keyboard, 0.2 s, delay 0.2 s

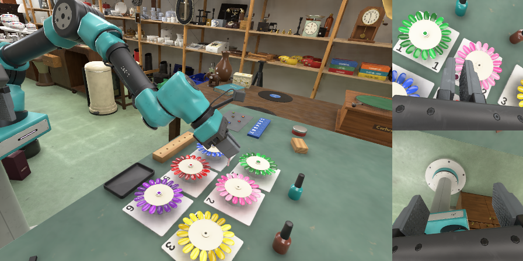R -340 178 303, 0 100 0, -17 0 -99, 94. L 111 292 461, 73 66 -18, -24 0 -97, 11. Camera 401, 3 47 88, 100 -7 0

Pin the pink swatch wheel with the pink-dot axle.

L> d5 f4 s17 e1 x10
